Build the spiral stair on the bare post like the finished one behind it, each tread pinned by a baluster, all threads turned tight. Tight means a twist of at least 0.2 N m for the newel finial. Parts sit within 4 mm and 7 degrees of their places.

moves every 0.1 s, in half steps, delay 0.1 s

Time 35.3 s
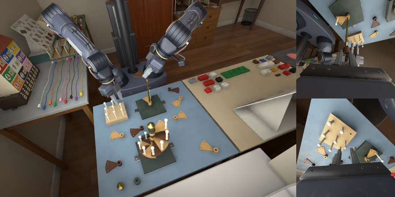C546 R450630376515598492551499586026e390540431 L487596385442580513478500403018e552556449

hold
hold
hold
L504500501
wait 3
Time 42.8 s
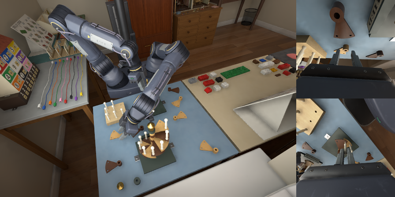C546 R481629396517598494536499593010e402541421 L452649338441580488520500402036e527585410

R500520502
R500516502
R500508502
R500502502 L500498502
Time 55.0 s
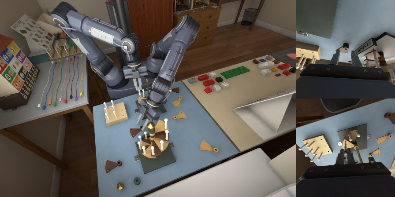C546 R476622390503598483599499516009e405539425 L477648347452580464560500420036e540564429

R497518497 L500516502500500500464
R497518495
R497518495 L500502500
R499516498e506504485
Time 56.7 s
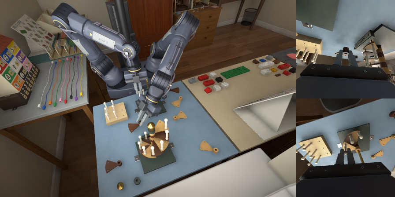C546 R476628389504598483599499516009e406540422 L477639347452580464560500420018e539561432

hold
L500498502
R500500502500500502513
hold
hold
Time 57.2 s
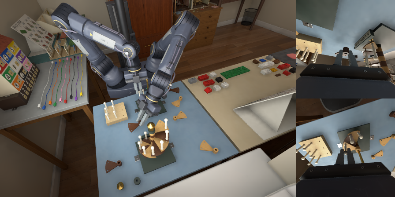C546 R476628389503598483599500516009e406540422 L477638347452580464560500420018e539561432

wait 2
R500498502
R500496502
R500486502
R498474501
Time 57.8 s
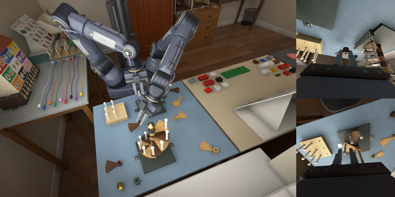C546 R476628389503598483599500516022e406540422 L477638347452580464560500420018e539561432

R488460499500490498500
R472454497500480500503 L500496502
R442470492500472500500 L500486506
R418498488500468500500 L503470511500496500500
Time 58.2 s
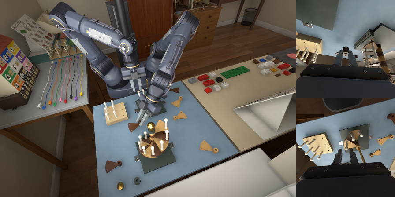C546 R473621388504598483597500523022e401539425 L477638347452580464560500420018e539561432

R404516487500466500500 L507444520500492500500
R401522486500466500500 L509420531500490500500
R402522486500466500500 L509404537500488500500
R406522487500466502500 L509398539500488500500
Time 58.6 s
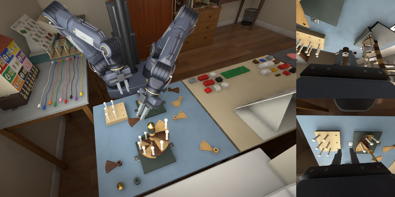C546 R455623385508598485590499544025e389539436 L479628351454580461564500423018e539555439

R420522489500472502500 L511396540500488500500
R436522490500478500500 L512396542500488500500
R464520495500488500500 L516404551500486500500
R486518499 L518414562500486500500
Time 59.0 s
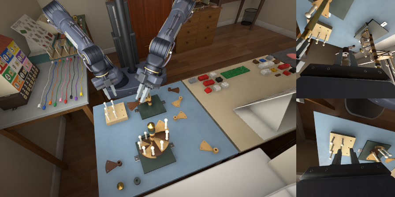C546 R439628383511598487579499561025e384540444 L481607359457580457571500429018e537546454

R500512502 L523438580500488500500
L527464591500488500500
L523488588500490500500
L519502573502492500500
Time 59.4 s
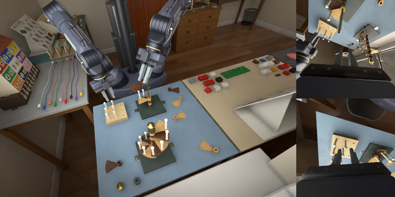C546 R437630382511599487578499563025e384540444 L485594374462580453577500436018e537540474

L512514544502496500500
L505520520
L501514504
L500506500
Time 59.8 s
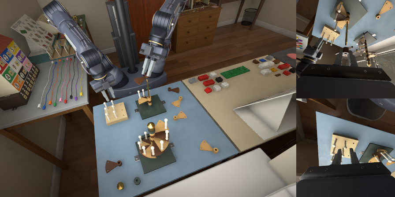C546 R437630383511599487578499563025e384540444 L488596384463580452579500439018e536539485

hold
hold
R500506502 L498506501
R500514502 L498514501
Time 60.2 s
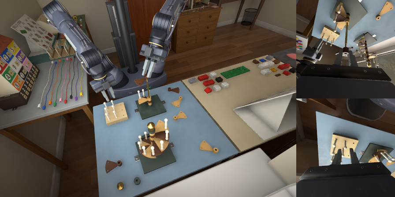C546 R437630382511599487578500563025e384540444 L488597384463580452579500439018e536539484

R500524502 L498522501
R500530502 L500526502
R500526500 L500534502
R500518502498498500475 L501544502500498500500
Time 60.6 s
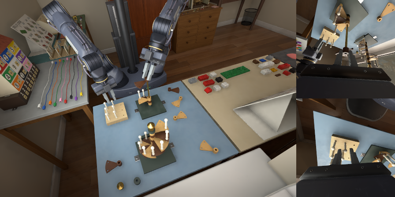C546 R437636383511599487578499563025e385539442 L488602384463580452579500439018e537539483

R500508502 L501568502
R500502500500500500500 L500582502
L500588502
L500582502
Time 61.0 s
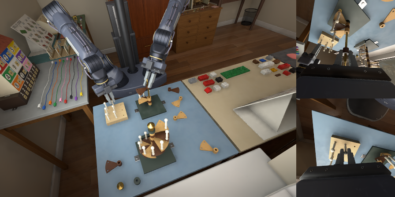C546 R437637382511598487577500563010e386539441 L488615384464580452580500440018e537540480

R500498502 L501570502
L501558502
L500540502
R500498502 L500524502
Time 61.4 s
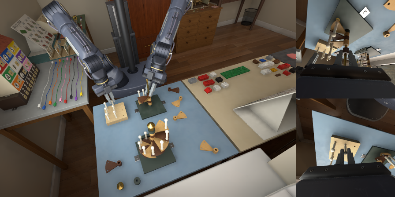C546 R437637382511598487578500563009e386539440 L488629384463580452580500440018e538541472

R500490502 L500510502
R500480502
R500468502
R500462502 L500500502
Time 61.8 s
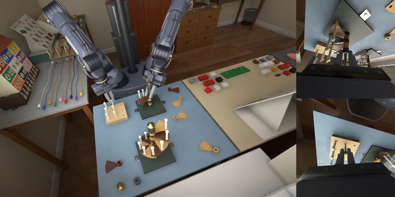C546 R437635382511598487578500563009e385539442 L488632384464580452580500440018e539541470

R500466502
R500476502
R500488502
hold
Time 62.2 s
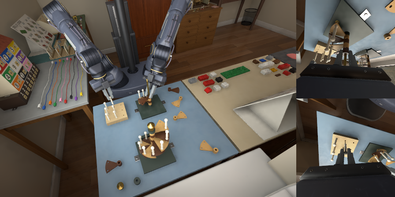C546 R437629382511598487577500563009e384540445 L488632383464580452580500440018e539541470

hold
hold
L500500502500490500500
L501500502500482500514
L500498502500486500500
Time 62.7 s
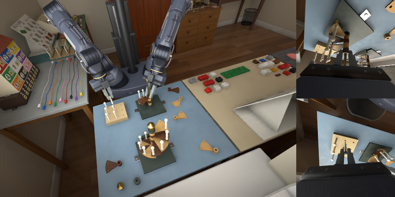C546 R437629382511598487578500563009e384540445 L488632383465580451581500442018e538541470

L500498502500494500500
hold
hold
hold
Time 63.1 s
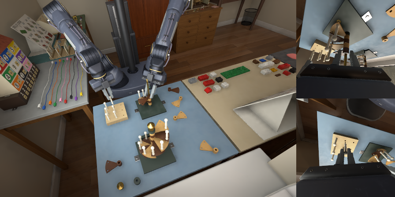C546 R437629382511598487578500563009e384540445 L488632384468580449585500447032e536540471

R501498502
R512494501500498500500
R527488500500496500500
R552478498500494500500 L502500500
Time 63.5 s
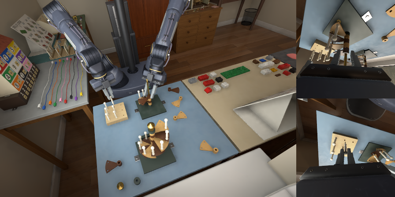C546 R439628382511598487577500564009e384540444 L488631384468580449585500447032e536540471

R574470500500490500500 L501498502
R591464498500488500500 L504488509
R599458498500486498500 L510476517
R599456498500486498500 L522464528503504497500
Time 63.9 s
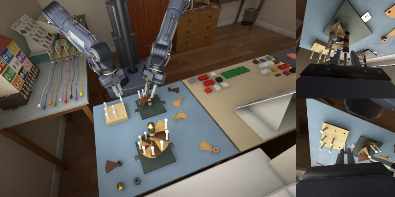C546 R454622381512599488573500569009e388539437 L489630384468580449585500447032e536540472

R597460499500488498500 L534460537510508494504
R585470498500490500500 L551482533515518489500
R570480499498492500500 L570512526520524486500
R542498498 L586536519518530486500
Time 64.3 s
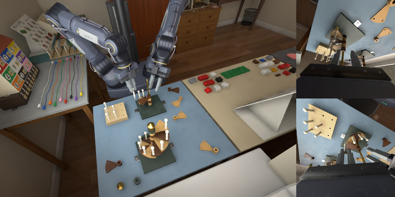C546 R473615381513599489567499575009e397540426 L497625391469585458580500440032e537540482

R516512502500498498500 L593540517513532489500
L593540515503534495500
R498504501 L594540513497536503500
L585538513491532512500
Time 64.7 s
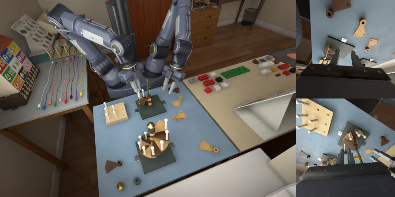C546 R476616380514598490565499576009e401540423 L516633393465589471565500424036e541542478

L578534511485530517500
L562526509485524517500
L546522505488520516500
L528522503494512509500
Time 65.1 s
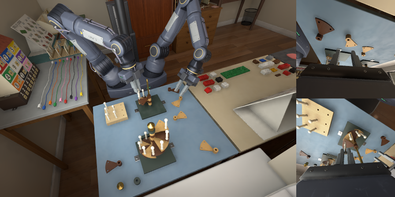C546 R476616380514598490566499576009e401540423 L531640395450582472549500413036e550546475

L510522502
L500514502
hold
hold
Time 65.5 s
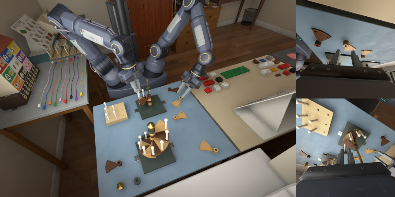C546 R476616381514598490566499576009e401540423 L533644395446580473545500411036e554549473

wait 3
L498498501
hold
hold
R499504504 L498506501
R499508506 L498514501
R497514503 L498526501
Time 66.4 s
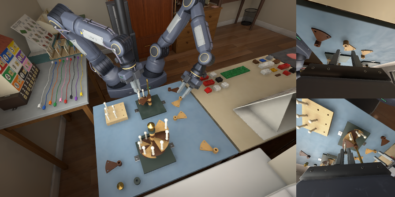C546 R476617381514598490566499576009e401540423 L533644395447580472545500411036e554549472

R498518500 L498530501
R499520498 L498526501
R500520498 L498516501500500500464
R500518498 L498508501
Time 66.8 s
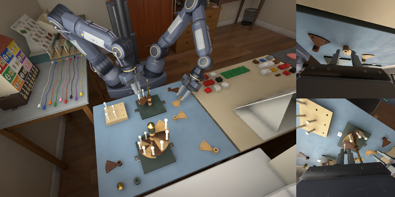C546 R476620381514598490566499576009e401540422 L533650395446580473545500411036e557551470

R498516500 L500502502
R498510501
hold
hold
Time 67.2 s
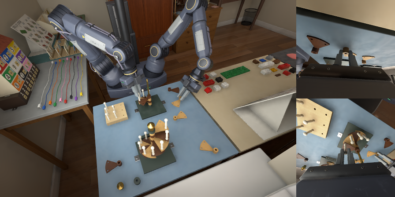C546 R476624380514598490566499576009e402541421 L533651395446580473545500411018e557552469

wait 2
L498496501
L498486501
L498472501
L500452500
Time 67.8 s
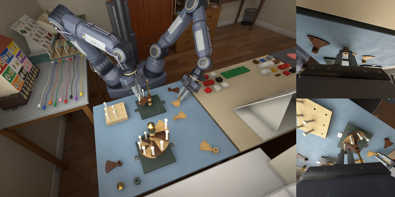C546 R476624380514598490566499576009e402541421 L533650395446580473545500411018e557551470

L500442500
L498450501
L498468501
L498484501
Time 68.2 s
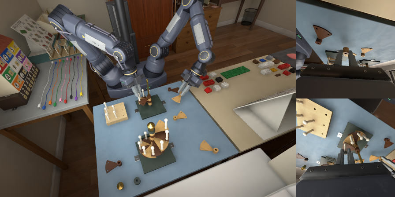C546 R476624380514598490566499576009e402541421 L533640395447580472546500411018e552548474

hold
hold
hold
R500498502500500498513 L492488498500498500500
L483472496500494500500
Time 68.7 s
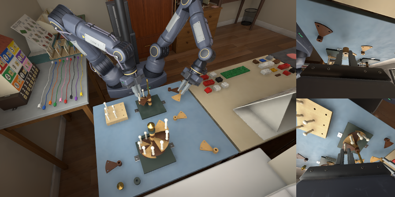C546 R476624380514598490566499576009e402541421 L533638395446580473545500411018e552547475

L467446492500490500500
L453426488500484500500
L442410486500482500500
R498498500 L438404485500482500500
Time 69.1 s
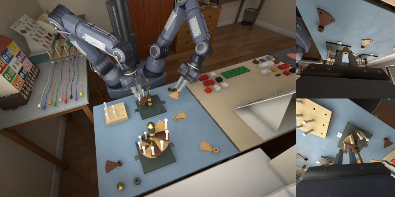C546 R476624380515598490565498576022e402541421 L527629394449580469552500414018e546544479

R498486500 L438402485500480500500
R492472500 L438404485500480502500
R466460496498508501500 L436408484498480501500
R435460488498518501503 L430412483500480500500
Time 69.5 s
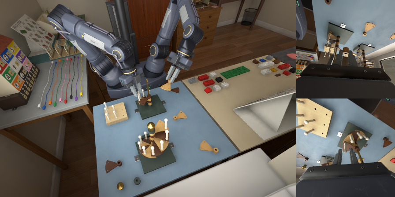C546 R476621380515598490566498576022e401540422 L515610390453580462563500422018e539540488

R406476481500526502500 L417426479500480500500
R394498478500528500500 L409448477500482500500
R396526478500528500500 L411476478500484502500
R403546482500528502500 L422494481500486502500
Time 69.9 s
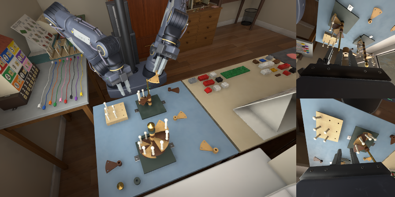C546 R459616377512598487576499564025e392539431 L499595386459580456573500431018e537540488

R419554486500524502500 L453514490
R435550488500520502500 L480520497498496500500
R462540495 L498516501
R484528498
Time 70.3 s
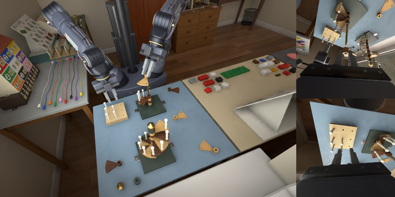C546 R442626373509598485586499550025e388539436 L488596383462580453577500436018e538540483

R496514501
hold
hold
hold
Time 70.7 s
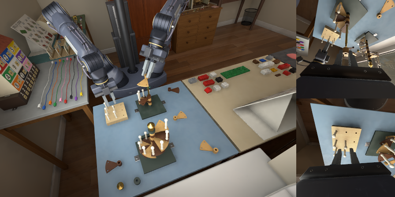C546 R440630373509598485587500549025e388539435 L488597383462580453577500437018e538540484

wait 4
R500506502 L501506502
R500514502 L501516504
R500526502500502500500 L501524504
R501530502 L499530504
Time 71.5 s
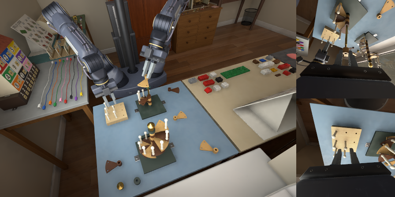C546 R440632373509599485587500549025e389540435 L488599384462580453577499437018e538540483

R500526502 L500542502
R500516502500500500475 L500556502
L500572502
R500502502 L500584502500500500500
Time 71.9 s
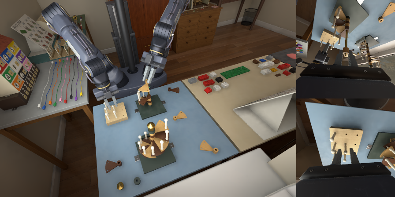C546 R440637373509599485587500548025e390540432 L488607384462580453577500437018e538540481

L500580502
L501566502
L501548502
L500530502
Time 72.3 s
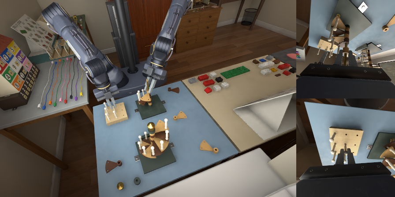C546 R440637373509599485587500548010e390540432 L488623384462580453577500437018e540541475

L500514502
R500498502
R500490502
R500480502
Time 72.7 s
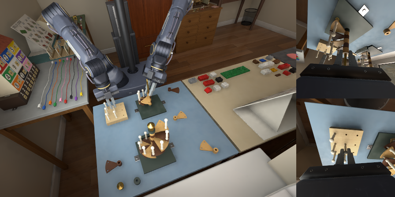C546 R440637373509599485587500548009e390540432 L488627384462579453577500437018e541542472

R500468500
R500462500
R501466502
R501476502
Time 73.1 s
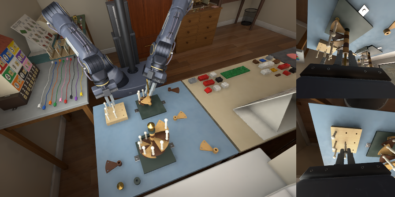C546 R440632373509598485587500548009e389540434 L488627384462579453577500437018e541542472

hold
hold
R500498502
hold
R501498502 L500502502500500500514
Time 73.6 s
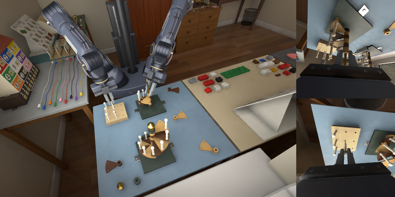C546 R440629373509599485587500548009e388539436 L488627384462580453577500437018e541542472

R512492501
R529484501
R553472501
R575462504
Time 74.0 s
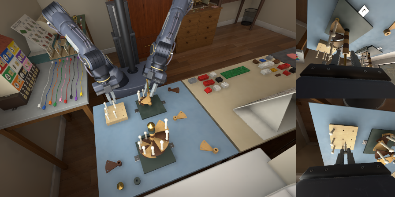C546 R444627373508599485587500548009e389539435 L488628384462580453577500437032e541542472

R594452505
R602448505 L501496504
R604446503 L504488509
R598450504 L511478515
